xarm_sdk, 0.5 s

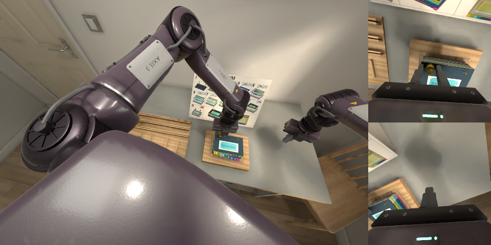R 627 -175 160, 0 0 -100, 12 -99 0, 0. L 486 93 107, 0 0 -100, 51 -86 0, 33. Base. Head 39 58. Camera 112 43 754, 41 33 -85, 62 -78 0
right.set_servo_cartesian([627.0, -174.8, 159.9, -179.9, -0.1, 6.7])
right.set_gripper_position(0)
left.set_servo_cartesian([485.6, 93.1, 106.5, 180.0, -0.2, 30.7])
left.set_gripper_position(254)
base.move(0.0, 0.0, 0.0)
head.move(38.6, 58.1)

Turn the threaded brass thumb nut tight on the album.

right.set_servo_cartesian([627.3, -174.9, 159.7, -179.9, -0.1, 6.7])
left.set_servo_cartesian([485.0, 91.5, 105.5, 180.1, -0.2, 66.0])
base.move(-0.1, 0.0, 0.0)
